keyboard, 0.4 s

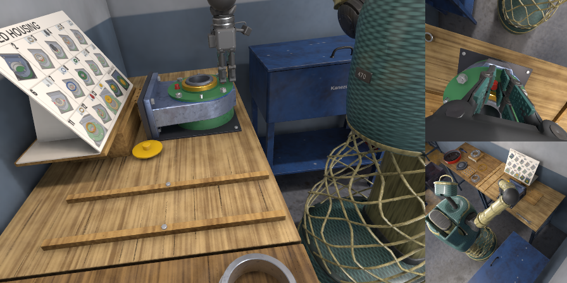R 20 282 797, 0 100 1, 7 1 -100, 12. Base. Camera 1266, -5 55 83, 100 9 0

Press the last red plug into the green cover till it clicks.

> f11 w1 x12
